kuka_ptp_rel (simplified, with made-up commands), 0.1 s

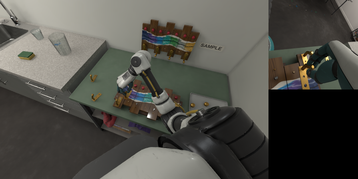R joints 16 19 113 61 -111 -57, 408 -202 127, 2 -1 -100, 9 100 0, 7, tips 16 34 124, 24 56 126, 6 57 126, -10 43 55, -22 41 51. Torso joints 441. Base. Head -31 54. Camera 54 -42 685, 50 -31 -81, -52 -85 0

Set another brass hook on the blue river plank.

PTP_REL {A1 -3.67, A2 3.41, A3 3.75, A4 2.89, A5 2.37, A6 1.05}
GRIP(0.0)
